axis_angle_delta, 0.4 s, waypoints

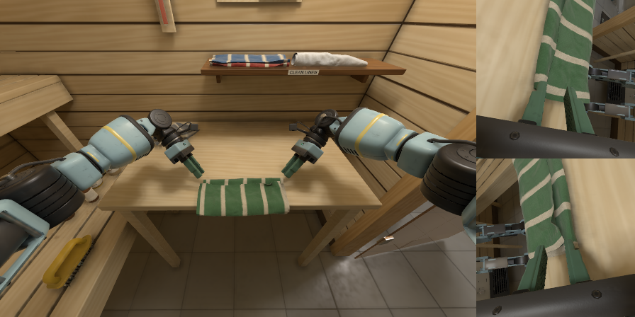R 595 -171 855, -38 60 -70, 88 1 -47, 25. L 594 135 855, -37 -59 -72, -89 1 46, 25. Base. Head 0 42. Camera 216 0 1262, 74 0 -67, 0 -100 0

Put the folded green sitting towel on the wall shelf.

right position: -1.9 0.5 2.8; rotation: 0.07 -1.00 -0.02 20.7; gripper: 2.8
left position: -2.0 0.0 2.6; rotation: -0.10 -0.99 0.01 19.8; gripper: 2.8
base: 0.0 0.0 0.0
head: -0.1 0.0
